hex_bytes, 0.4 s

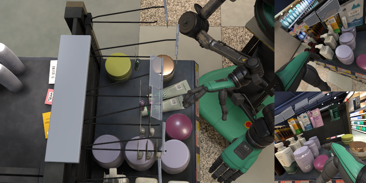R 162 1178 336, -36 48 -80, -93 -24 28, 96, tips 15 -23 117, 21 116 120, 4 117 119, -12 118 115, -28 114 95. L 198 1041 161, 0 100 0, 74 0 68, 96, tips 15 12 123, 21 -106 124, 4 -106 125, -13 -107 122, -28 -104 102. Camera 1309, -5 94 33, 100 6 0

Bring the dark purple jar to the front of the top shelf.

8167F77E680B8097E3000800800800800800800800800800800800800800800800800800800800800800000800800800800800800800800800800800800800800800
